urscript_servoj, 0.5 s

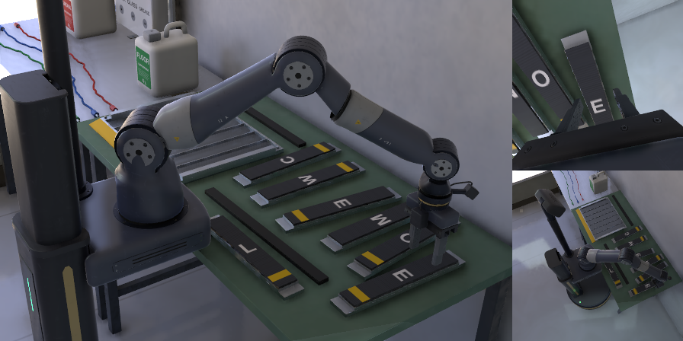R joints 42 64 53 -1 63 -40, 509 -401 76, -1 -1 -100, -3 -100 1, 59. Torso joints 556. Base. Camera -525 -1282 1026, 48 72 -50, 83 -55 2
servoj([0.7259, 1.1153, 0.9208, -0.0093, 1.1058, -0.6950])
rq_move(119)
set_torso([0.556])
set_base([0.000, 0.000, 0.0000])

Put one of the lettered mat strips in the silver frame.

servoj([0.7993, 0.9696, 1.2290, -0.0103, 0.9428, -0.7665])
set_base([0.000, 0.000, 0.0002])
